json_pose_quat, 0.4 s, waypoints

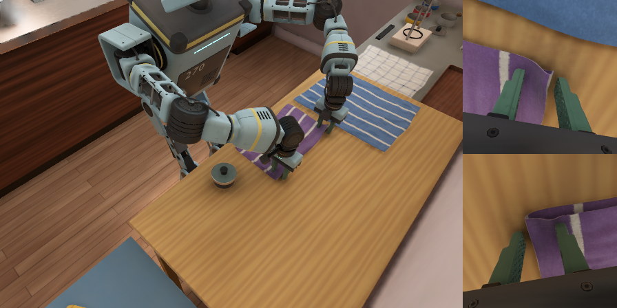R 552 -84 879, -1 0 -100, -100 0 1, 36. L 551 209 879, -1 2 -100, 100 0 -1, 35. Base. Camera 840 -661 1745, -42 47 -78, 74 68 1
{"right": {"position": [0.552, -0.084, 0.879], "rotation": [0.003, 0.708, -0.707, -0.002], "gripper": 0.036}, "left": {"position": [0.551, 0.209, 0.879], "rotation": [0.010, -0.707, -0.707, -0.003], "gripper": 0.035}, "base": [0.000, 0.000, 0.000]}

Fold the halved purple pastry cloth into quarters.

{"right": {"position": [0.545, -0.079, 0.913], "rotation": [0.003, 0.726, -0.688, 0.004], "gripper": 0.046}, "left": {"position": [0.551, 0.204, 0.912], "rotation": [0.011, -0.726, -0.688, -0.002], "gripper": 0.045}}
